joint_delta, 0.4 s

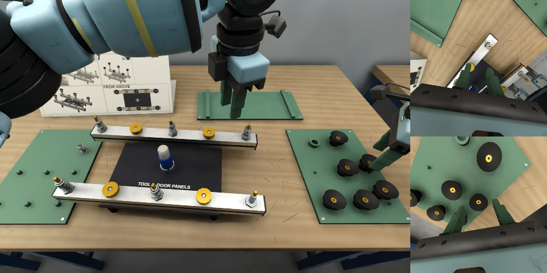R joints 115 74 -84 110 -90 92 -17, 453 -407 915, 0 0 -100, 80 -60 0, 60. L joints 128 2 -82 77 97 -100 8, 499 -53 1026, 1 -1 -100, -93 -37 0, 33. Torso joints 386. Base. Head 0 50. Camera 199 -1 1285, 65 0 -76, 0 -100 0

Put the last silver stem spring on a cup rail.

R506500504502503506501500 L505661502636523487479500 T497 B500500500
